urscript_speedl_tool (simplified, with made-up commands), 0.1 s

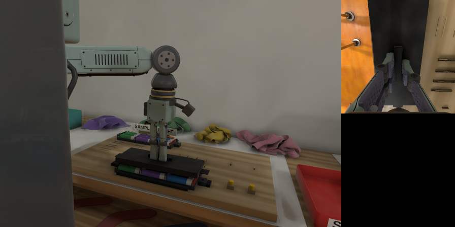R -16 231 596, 0 100 0, 32 0 95, 13. Base. Camera 316, 1 20 98, 100 -5 0

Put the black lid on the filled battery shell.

speedl(in_tool([0.002, -0.001, 0.008, 0.00, 0.00, 0.00]), a=5)
rq_move(243)
set_base([0.000, 0.000, 0.00])
